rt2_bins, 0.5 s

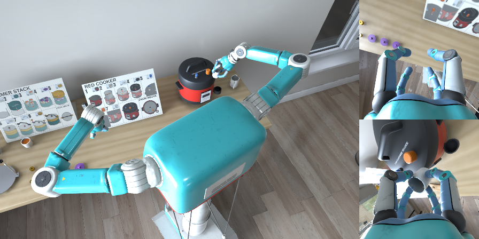R 442 -443 287, 42 34 -84, -90 20 -38, 37, tips 0 -25 123, 25 0 123, 0 25 123, -25 0 122. L 443 298 321, 42 1 -91, 65 -70 29, 48, tips 0 31 123, 30 0 123, 0 -31 123, -31 0 123. Base. Camera -376 372 1356, 49 -33 -80, -57 -82 -1

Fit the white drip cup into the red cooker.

0 128 88 49 129 126 129 211 128 128 128 128 128 128 128 128 128 128 128 128 128 128 128 128 128 128 158 128 128 128 128 128 128 128 128 128 128 128 128 128 128 128
